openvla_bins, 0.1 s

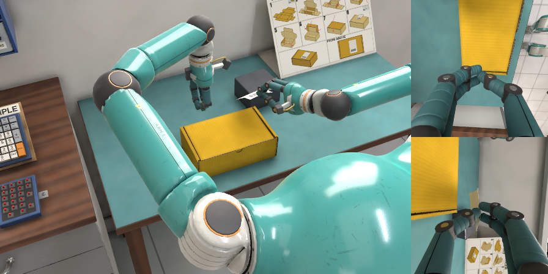R 165 -121 1226, -64 -19 75, -24 -87 -43, 0, tips 0 -6 145, 12 7 146, -12 6 147. L -8 -88 1197, 3 70 71, 35 66 -67, 0, tips 0 4 144, 12 -4 146, -12 -5 146. Base. Camera 952, -4 -73 -69

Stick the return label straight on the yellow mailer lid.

114 141 125 132 126 134 0 128 128 128 128 128 128 128 128 128 128 128 128 128 128 128 0 128 128 128 128 128 128 128 128 128 128 128 128
